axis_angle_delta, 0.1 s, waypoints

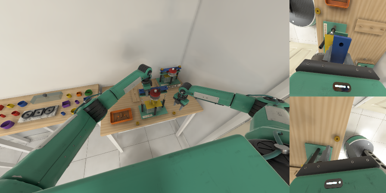R 531 -406 911, -1 1 -100, -93 -37 1, 50. L 646 -159 1023, -1 -6 -100, 100 -3 -1, 36. Base. Camera 133 -22 1585, 64 -16 -75, -24 -97 0

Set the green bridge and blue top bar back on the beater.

right position: 0.1 0.3 -1.0; rotation: -0.01 -0.05 -1.00 7.6
left position: -0.2 0.0 0.0; rotation: -0.43 0.14 0.89 1.3; gripper: 2.6
base: 0.0 0.0 0.0
